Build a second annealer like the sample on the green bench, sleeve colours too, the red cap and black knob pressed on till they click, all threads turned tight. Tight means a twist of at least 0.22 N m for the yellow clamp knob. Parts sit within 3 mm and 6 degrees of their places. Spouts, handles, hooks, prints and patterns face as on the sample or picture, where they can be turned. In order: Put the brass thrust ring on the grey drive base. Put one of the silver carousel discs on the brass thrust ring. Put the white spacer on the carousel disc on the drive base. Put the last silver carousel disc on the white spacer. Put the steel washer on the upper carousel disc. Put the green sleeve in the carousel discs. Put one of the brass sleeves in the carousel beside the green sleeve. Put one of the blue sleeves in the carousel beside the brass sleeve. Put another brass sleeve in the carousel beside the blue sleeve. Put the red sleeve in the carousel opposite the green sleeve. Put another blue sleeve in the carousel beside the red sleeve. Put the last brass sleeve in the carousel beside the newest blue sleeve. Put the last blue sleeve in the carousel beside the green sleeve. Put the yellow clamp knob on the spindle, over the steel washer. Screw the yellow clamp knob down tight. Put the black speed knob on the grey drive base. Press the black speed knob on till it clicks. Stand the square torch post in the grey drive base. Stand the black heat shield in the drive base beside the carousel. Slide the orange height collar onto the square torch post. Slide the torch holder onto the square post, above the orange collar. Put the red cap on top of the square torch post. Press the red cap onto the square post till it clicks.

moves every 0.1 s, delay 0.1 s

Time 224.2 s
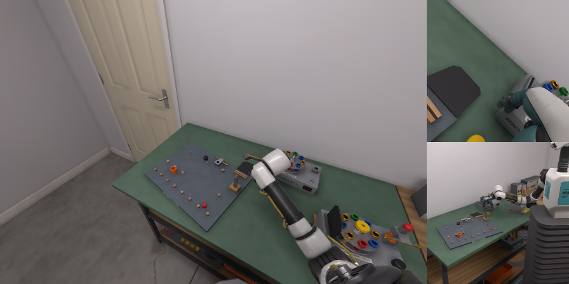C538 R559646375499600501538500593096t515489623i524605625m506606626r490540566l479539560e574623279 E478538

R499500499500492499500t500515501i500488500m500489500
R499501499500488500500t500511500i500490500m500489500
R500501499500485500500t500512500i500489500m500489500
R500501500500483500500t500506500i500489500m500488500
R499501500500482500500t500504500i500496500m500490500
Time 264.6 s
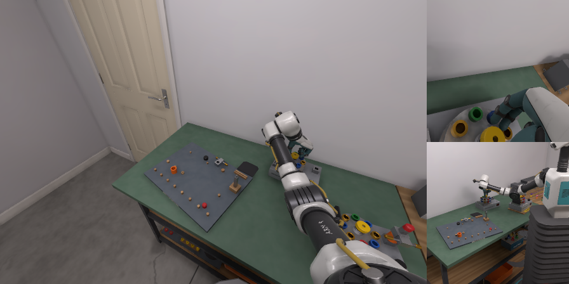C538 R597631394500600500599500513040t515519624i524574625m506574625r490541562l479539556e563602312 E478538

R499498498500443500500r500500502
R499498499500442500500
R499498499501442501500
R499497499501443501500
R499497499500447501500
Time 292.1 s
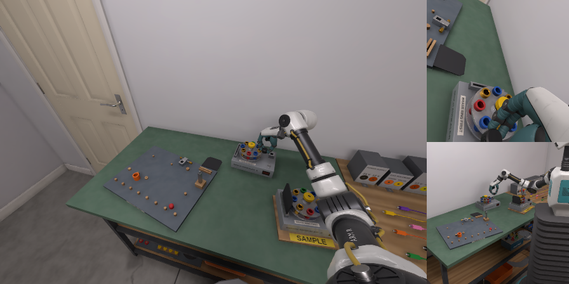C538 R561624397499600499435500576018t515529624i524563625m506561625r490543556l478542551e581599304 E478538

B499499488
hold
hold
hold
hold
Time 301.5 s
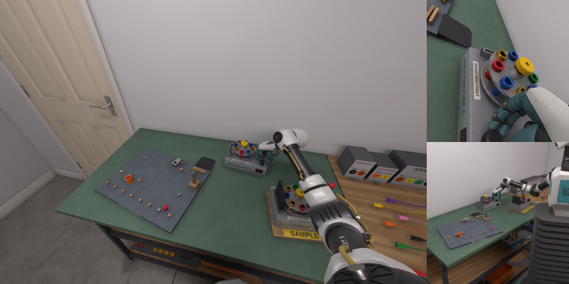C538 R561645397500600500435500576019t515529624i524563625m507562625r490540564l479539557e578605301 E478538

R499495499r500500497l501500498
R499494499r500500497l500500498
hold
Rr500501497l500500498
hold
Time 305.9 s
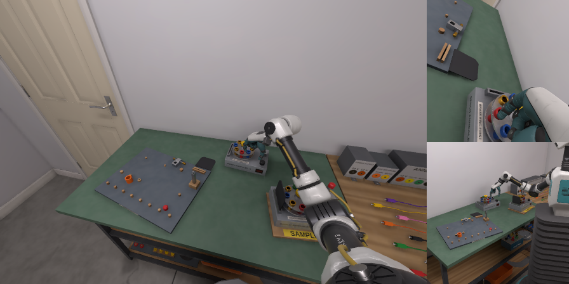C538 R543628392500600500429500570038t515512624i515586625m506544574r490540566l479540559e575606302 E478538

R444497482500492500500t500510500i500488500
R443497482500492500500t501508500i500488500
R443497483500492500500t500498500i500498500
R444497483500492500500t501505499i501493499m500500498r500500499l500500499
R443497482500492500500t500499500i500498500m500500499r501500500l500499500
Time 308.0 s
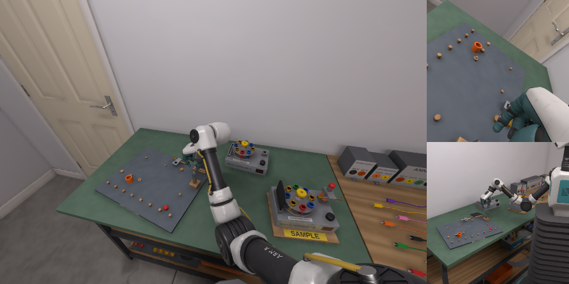C538 R479628373500600500411500546013t515527625i515566626m506544574r491540566l479539559e515617296 E478538

R500525499
R499525499
R499521499
R499516499
R500509498
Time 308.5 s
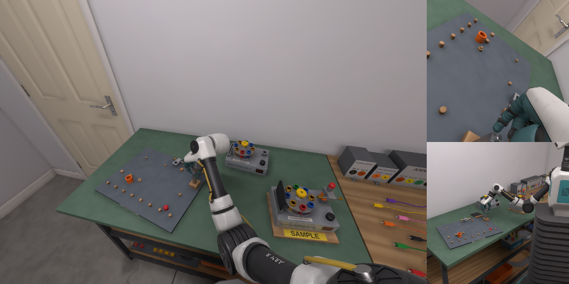C538 R479640373500600500412500547013t515527625i515566626m506544574r491540566l479539559e516620293 E478538

hold
hold
R499498499
R499498499
hold
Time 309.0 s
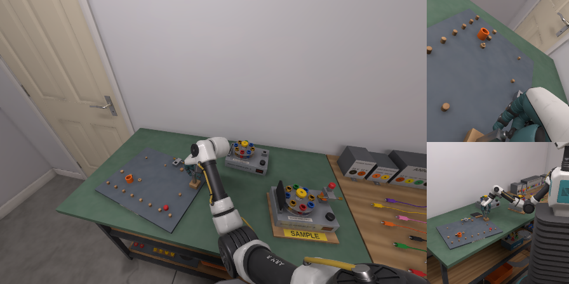C538 R479642373500600500412500547013t515527625i515566626m506544574r491540566l479539559e517621292 E478538

hold
hold
Rt500506500i501493500
hold
Ri501492500
Rt500505500i501493500
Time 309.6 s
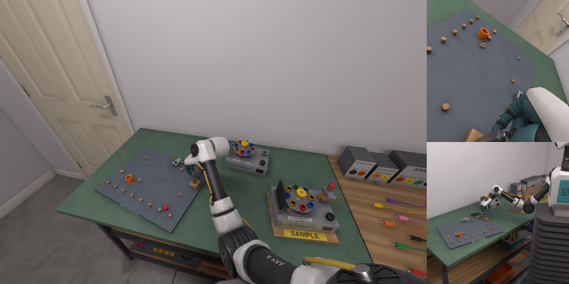C538 R479642373500600500412500547007t515531625i516562626m506544574r491540566l479539559e517621292 E478538

Rt500505500i500496500
Rt500504499i500494498
Rt501509497i501490496m500500498r499500498l500500499
Rt502514495i503485494m500500497r500500497l501500497
Rt502515495i503485494m500500497r500500497
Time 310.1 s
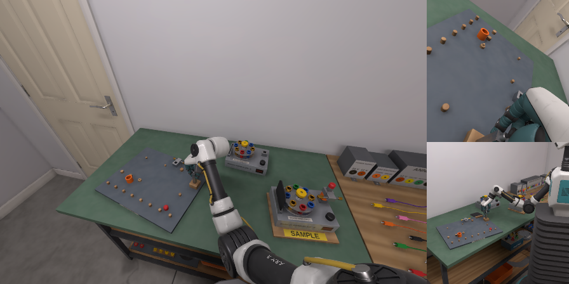C538 R479642373500600500412500547003t515533625i516558626m506544574r490540566l478539559e517621292 E478538

Rt502516495i503484495m500500497r500500497l501501497
R499496499i502484494m500500497r500500497
R499491499m500500497r500500497l500500498
R500482499m500500497r500500497l500500498
R504468501500502500500
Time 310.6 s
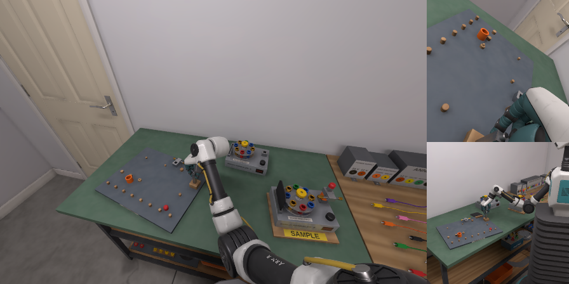C538 R479642373500600500412500547002t515533625i516557626m506544569r490540561l479540555e517621292 E478538

R510458504500505500500m500500497r500501497l500501498
R524464510500511500500
R538476516500516500500m500500497l500501498
R547485520500520500500m500501498r499501499
R549487521500522500500
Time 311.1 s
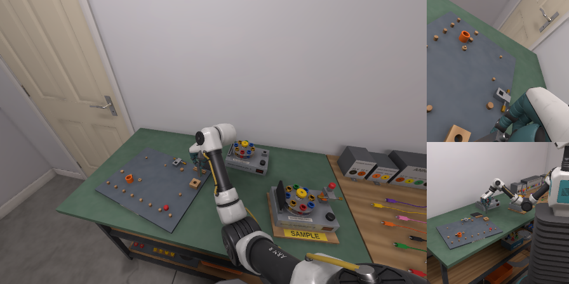C538 R487628377500600500418500558002t515533625i516557626m506544565r491541557l479541552e521618298 E478538

R548487521500522499500
R547488521500522499500m500500499r500502499
R547487521500522500500
R547488521500522500500
R547488521501521500500
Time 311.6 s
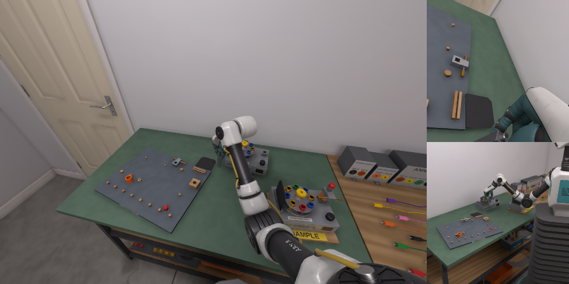C538 R509623387500600500444500583003t515533625i516557626m506545563r490543556l478541551e537617303 E478538

R547487521501521499500
R547487520501522499500
R548487521500522500500
R547488520500522500500
R547487521500521500500
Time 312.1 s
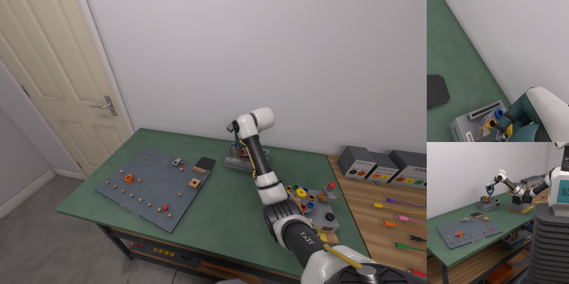C538 R532618398500600500476500597003t515533625i516557626m506545563r490543556l478541551e550611307 E478538

R547487520501521499500
R547487521501522499500
R547488520501522499500
R546491520500521500500
R540504517500518500500
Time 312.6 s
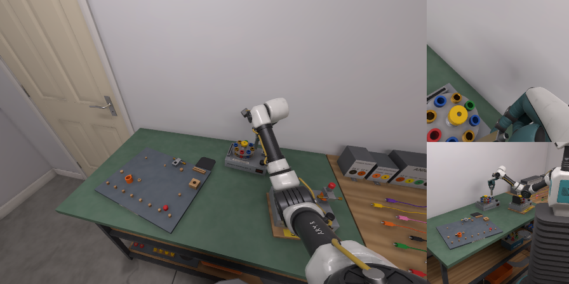C538 R555613408500600500511500599003t515533625i516557626m506545563r490543556l478541551e556603313 E478538

R533517513500515499500
R518524507501509499500
R508519503501504499500
R500510499
hold
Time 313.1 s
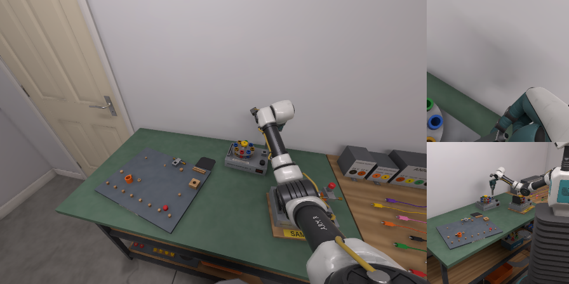C538 R568620414500600500532500595003t515533625i516557626m506545563r490543556l478541551e557600315 E478538

hold
hold
hold
R499500499500502500500
R499503498501504500500
R499506498502506500500
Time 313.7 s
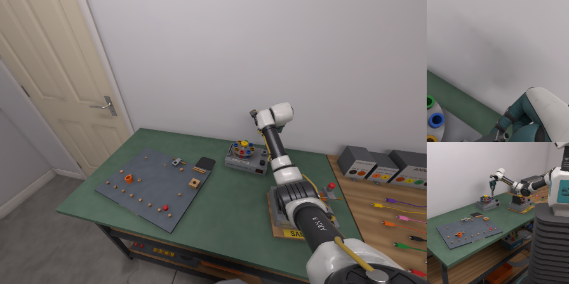C538 R568622414500600500532500595003t515533625i516557626m506545563r490543556l478541551e557601315 E478538

R499507498502506500500
R499507498501505500500
R499508498
R500507498
R500505499
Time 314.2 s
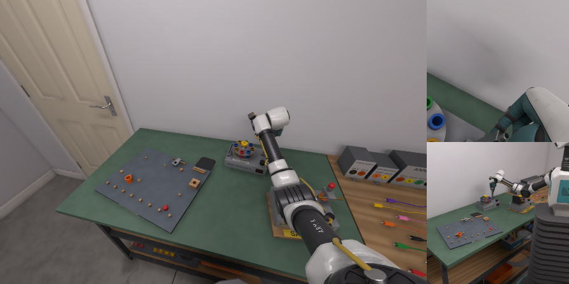C538 R568626414500600502540498592003t515533625i516557626m506545563r490543556l478541551e556603313 E478538

R500502499
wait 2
R499497498
hold
R499498498
R499500499
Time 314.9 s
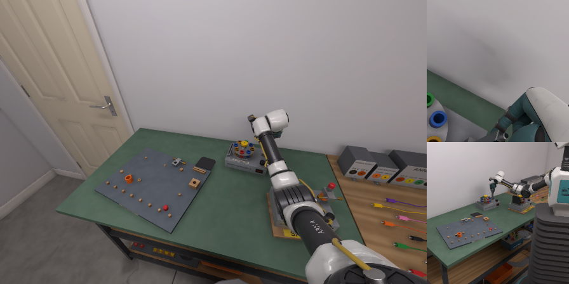C538 R568628414500600502540498592003t515533625i516557626m506545563r490543556l478541551e556603313 E478538

R499503499
R499505498
R500505498
R500504498
R500502499i502485495
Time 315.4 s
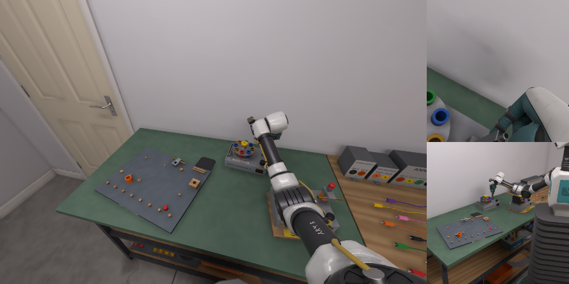C538 R568631414500600502540498592003t515533625i516557626m506545563r490543556l478541551e556604313 E478538

hold
hold
hold
R499499498500499500500t501508498i501492498
Rt501500500i500500499
R499499498500499500500t500498500i500502500
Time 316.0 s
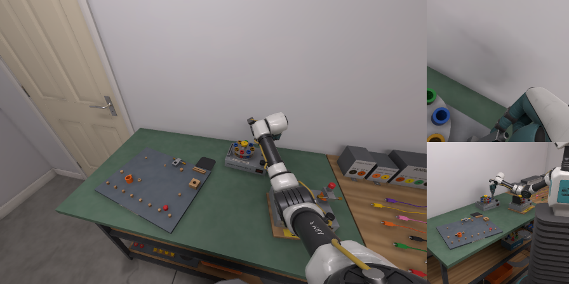C538 R568632414500600502539498592003t515533625i516557627m506545563r490543556l478541551e556604313 E478538

R499498499t500496500i499504500
R499492499t500492499i499509499m500500502r500499502l500499502
R499483499500501500500t500494500m500497504r500497503l501497503
R500468498t500499500i500504499m500499507r500499505l500498505
R500458497501499500500t500497500i500505500m500500504r500499503
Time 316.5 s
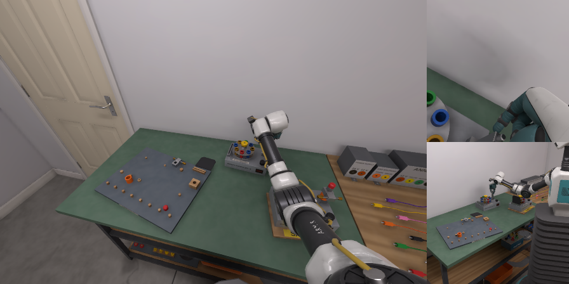C538 R568629414500600502539498592014t515526624i515566625m506543566r490541558l479539553e556604313 E478538

R499462491501493502500t500486500i500515500m500500503r500500502l500500502
R498476483501487504500t500474500i500526500m500500502r500500502l501500502
R499490478501482506500t500466499i500532499m500500505r500500502
R499497476501480507500t500475498i500524498r500500502l501500502
R500501476501479508500r500500502l500500502
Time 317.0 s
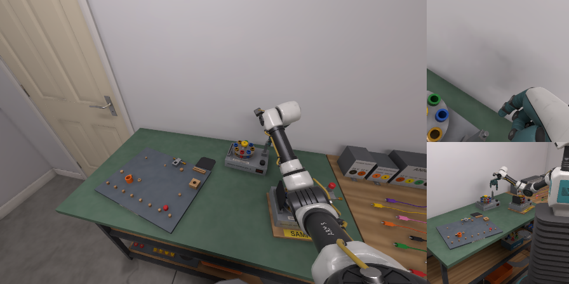C538 R568617409495600503524498597061t515496625i515599626m507543572r490541563l479539558e565602311 E478538

R500502476501479508500r500500502
R501502476500480507500r500500502
R502501476499480507500
R503502477499480507500r500499501
R505502477498480508500
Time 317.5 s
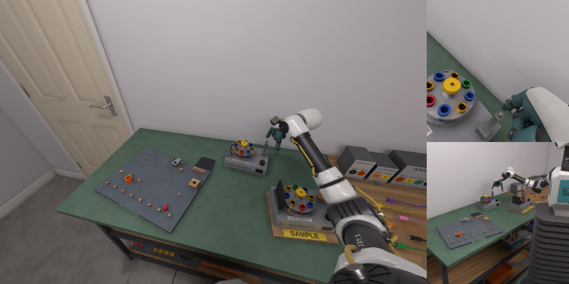C538 R567618399485599500494499600071t515488623i515605624m506543574r490541565l478539559e587599299 E478538

R506502477498480508500
R507501477498480507500
R508502477497480507500
R509502477497481506500
R511502477496481506500
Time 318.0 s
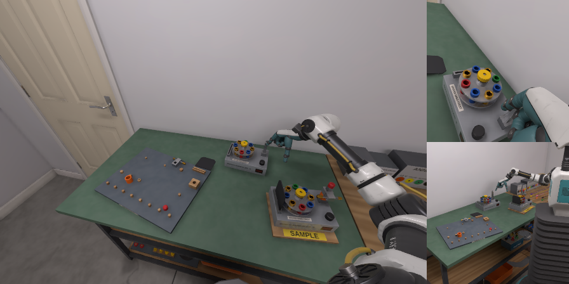C538 R570620387474596489459500591071t515488623i515605624m506543574r490540566l478539559e602585292 E478538

R511501477496480506500
R512502477495480506500
R512502478496480505500
R513502478496481505500
R511501480496483504500
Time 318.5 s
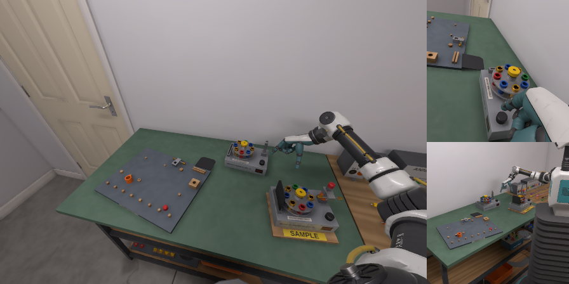C538 R576622377472592474433500574071t515488623i515605624m506543574r490540566l478539559e604580292 E478538

R508501484496487503500
R505500489497492501500
R502499494498496501500
hold
hold
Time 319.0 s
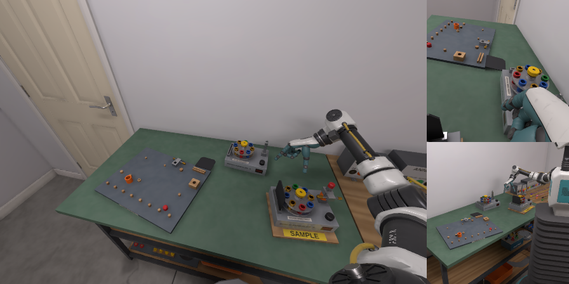C538 R580623371473590466422500562071t515488623i515605624m506543574r490540566l478539559e601582295 E478538

R500498498500500499500
hold
hold
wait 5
B502502502
B509506508
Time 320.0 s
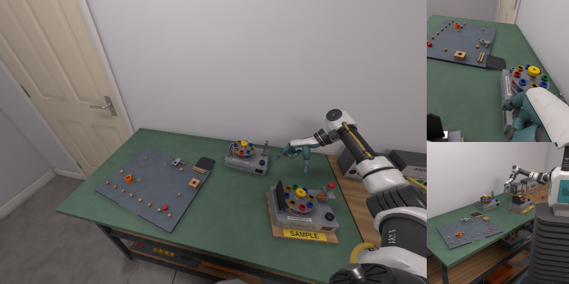C538 R580623371473590465422501562071t515488623i515605624m506543574r490540566l478539559e601582296 E478538

B519513518
R495499501 B529520528
B537527535
B543532541
B546534544
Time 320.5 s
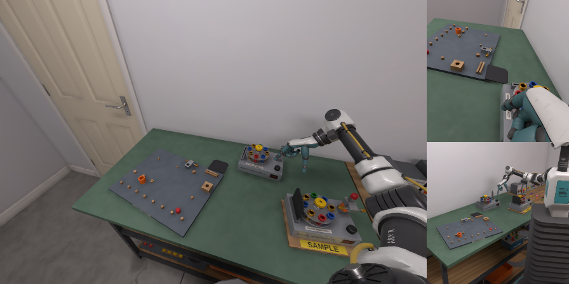C538 R578623372473590466422500562071t515488623i515605624m506543574r490540566l478539559e599582297 E478538

B546534545
B545533544
B541530540
B534525533
B526519525
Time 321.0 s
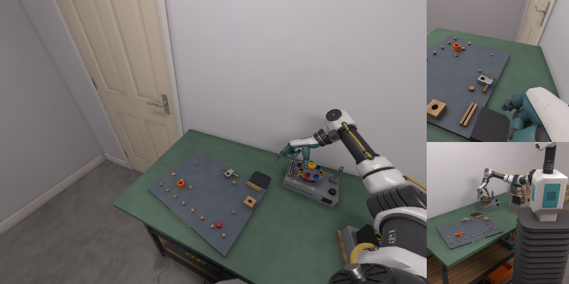C538 R580623371473590465422501562071t515488623i515605624m506543574r490540566l478539559e602582295 E478538

B516512516
hold
hold
hold
hold
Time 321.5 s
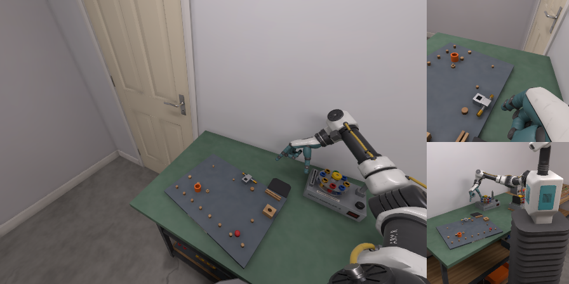C538 R581623370473590465421501562071t515488623i515605624m506543574r490540566l478539559e603581295 E478538

hold
hold
hold
hold
hold
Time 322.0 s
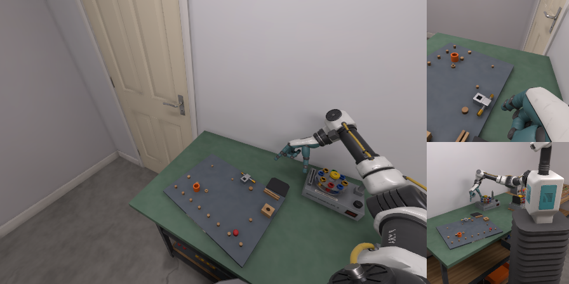C538 R580623371473590465422501562071t515488623i515605624m506543574r490540566l478539559e601582295 E478538

hold
hold
hold
hold
hold
hold
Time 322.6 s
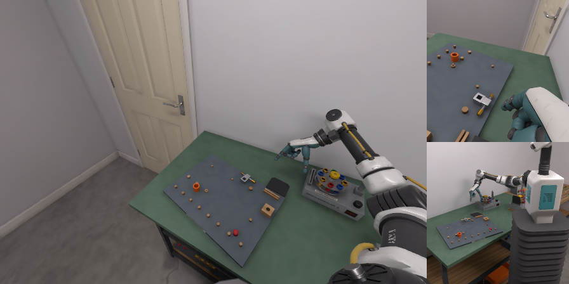C538 R580623371473590465422501562071t515488623i515605624m506543574r490540566l478539559e601582296 E478538

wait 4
R498503499
R498510499
R497523500
R496534500
R495544501500499500500
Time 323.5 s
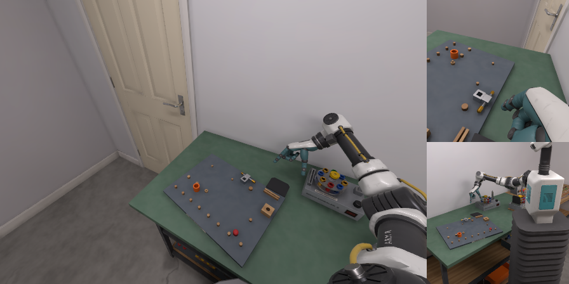C538 R579629371473590465422500562071t515488623i515605624m506543574r490540566l478539559e600584296 E478538

R495549501
R495547502
R496542501
R497530501
R498519499
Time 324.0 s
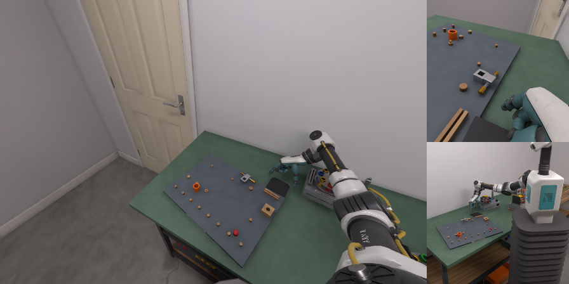C538 R578649372473590465421500561071t515488623i515605624m506543574r490540566l478539559e589594301 E478538

R498508499
R499502498
hold
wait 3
R498497498
hold
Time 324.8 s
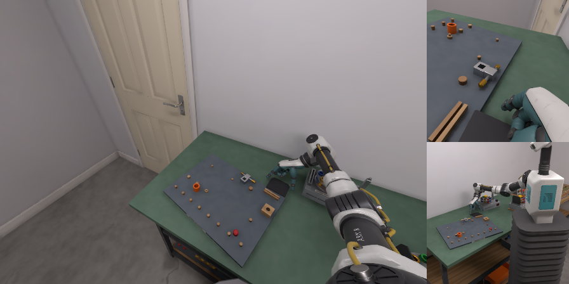C538 R577654373473590465421500561071t515488623i515605624m506543574r490540566l478539559e586596303 E478538

hold
hold
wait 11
R499502498500499500500
R498506497
R498510497500499500500
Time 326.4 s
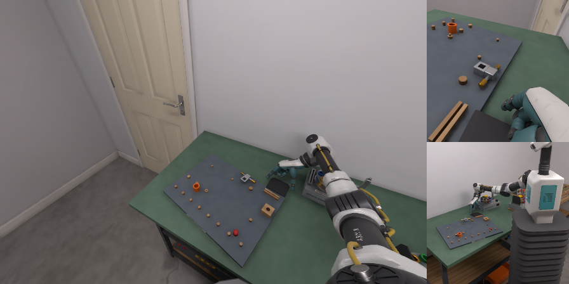C538 R577655373474590465421500561071t515488623i515605624m506543574r490540566l478539559e585596303 E478538

R499509498
R499508498
R498506498
R498503497
hold
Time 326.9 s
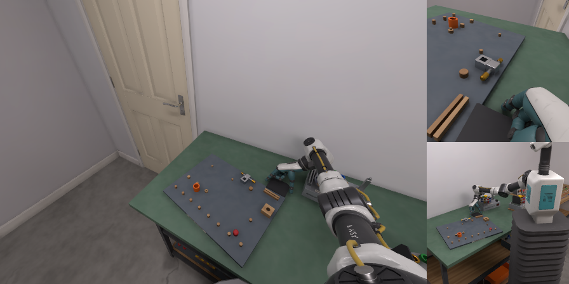C538 R577660373474590465420500560071t515488623i515605624m506543574r490540566l478539559e582596306 E478538

hold
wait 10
Rt500504501i500498501
R499498498t500510501i500496501
R500498498t500509501i500496501
Rt500507501i500493501
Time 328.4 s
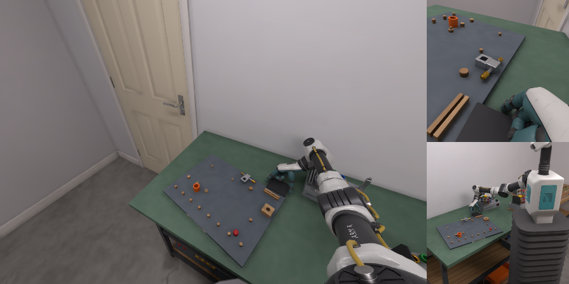C538 R577660372474590465420500560069t515490623i515604624m506543574r490540566l478539559e581596306 E478538

Rt500500501i500493500
Rt500503501i500497501
Rt500512501i500492502m500500499r500500499l501500499
Rt500521501i500486503m500500497r500500497l501500497
Rt500523500i501480502
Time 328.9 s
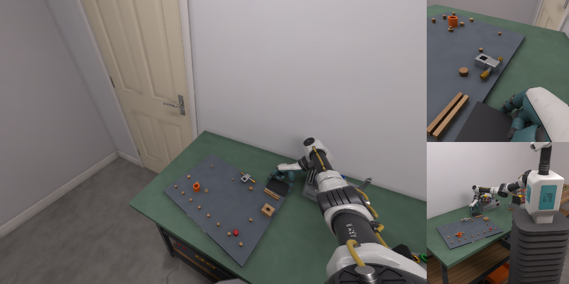C538 R577660373474590465420501560059t515497625i515598625m506543574r490540566l479539559e581596306 E478538

R498497498m500500497r500500497l501500497
Ri501479502m500500497r500500497l501501497
R498496498i501480502m500500497
R499494498m500500497r500500497l500500498
R499491498m500500497l500500498
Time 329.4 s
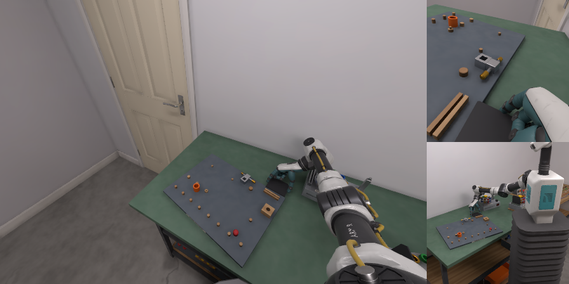C538 R577660373474590465420501560057t515499624i515598626m507543569r490540561l480540554e581596306 E478538

R499488497m500500497r500501497
R499486497
R499483497t501521501m500501498l500501499
R499483498
R499485498m500501498r499501499
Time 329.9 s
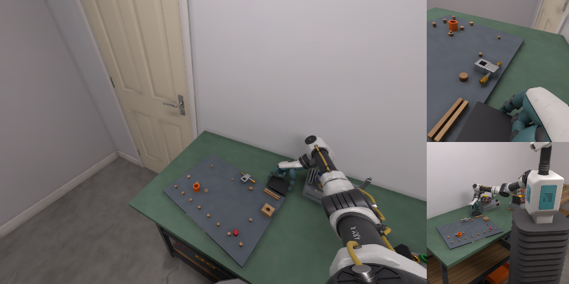C538 R577657373474590465420501560057t515499624i515598626m507544565r491541558l479540552e584596304 E478538

R498490498
Rr499501499l500501499
hold
hold
R501496499501501498500r500502499
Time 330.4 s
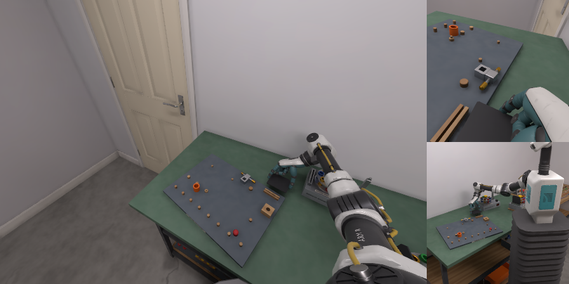C538 R577653372474590465420501560058t515498624i515598626m507545563r490542556l478541551e586595302 E478538

R501494501503503497500
R502491504505507493500
R503488506507510490500
R503486507508512488500
R503485507508513487500
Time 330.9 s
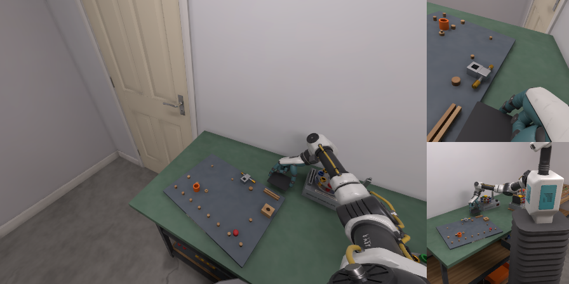C538 R578651374479593471425504566058t515498624i515598626m507545563r490543556l478541551e592595296 E478538

R503485508508514486500
R503486508508514486500
R503487508508513486500t502521501
R504487507508513485500
R504487506507513485500
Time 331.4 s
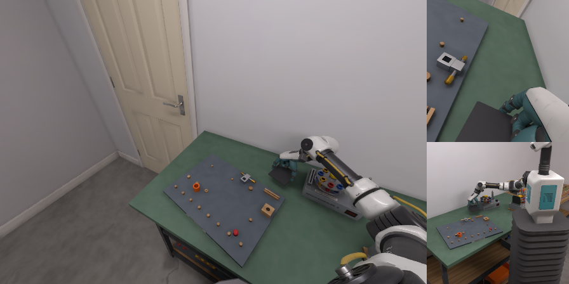C538 R581645379496599486443509581058t515498625i515598626m507545563r490543556l478541551e602591287 E478538

R505487505506513485500
R505488505506513485500
R506489504505512485500
R506490504505512484500
R507490503504512484500
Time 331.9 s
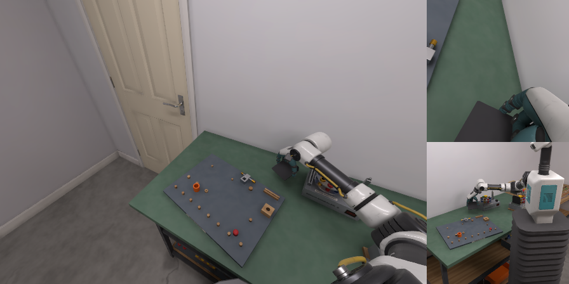C538 R585640383518598495464512592058t516498625i515598626m507545563r490543556l478541551e602593285 E478538

R507490502504513484500
R508490501504513484500
R508491500504513484500
R508491500503512483500
R509492499502512483500
